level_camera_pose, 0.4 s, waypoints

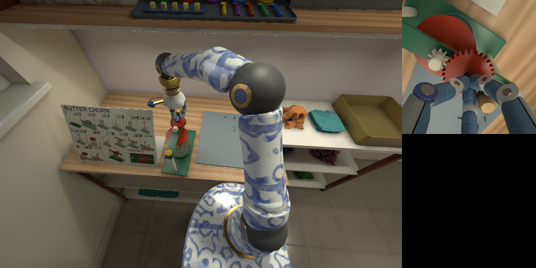R -108 516 463, 0 100 1, 13 -1 99, 0, tips 0 -7 146, 6 4 148, -7 5 148. Base. Camera 737, 0 81 58, 100 0 0
R473629366500600501513499599000t500500500i500500500m500500500 B500500500

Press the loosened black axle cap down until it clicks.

R473627363500600500513500599010t500514492i479487485m520488486
